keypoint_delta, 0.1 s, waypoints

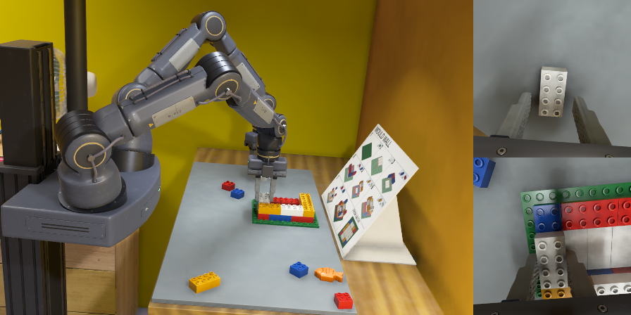R 124 603 1455, 0 100 0, 100 0 -2, 31. L 119 605 1742, 0 100 -1, -77 0 -63, 48. Base. Camera 666, 2 32 95, 100 -7 0

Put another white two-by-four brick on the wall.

R500514501513500498487500498 L500501499 B500500500
